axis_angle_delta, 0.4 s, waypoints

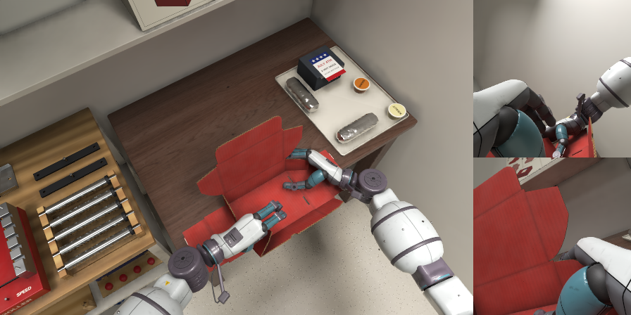R 591 -234 770, 33 84 -42, 91 -17 38, 45, tips 31 28 152, 30 95 155, 6 93 154. L 468 -94 845, 8 -71 -69, -9 69 -72, 61, tips 21 -17 153, 30 -99 154, 6 -99 155. Base. Camera 263 86 1754, 42 -20 -89, -51 -86 -5

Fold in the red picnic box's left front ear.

right position: -0.1 0.1 -0.5; rotation: -0.82 -0.58 -0.02 0.7; gripper: 5.1; thumb: -1.0 -0.6 0.1; index: 0.0 -0.2 0.0; middle: 0.0 -0.1 0.0
left position: -0.7 -0.9 -0.6; rotation: 0.01 0.03 -1.00 0.8; gripper: 6.1; thumb: 0.0 0.0 0.0; index: 0.0 0.0 0.0; middle: 0.0 0.1 0.0
base: 0.0 0.0 0.0
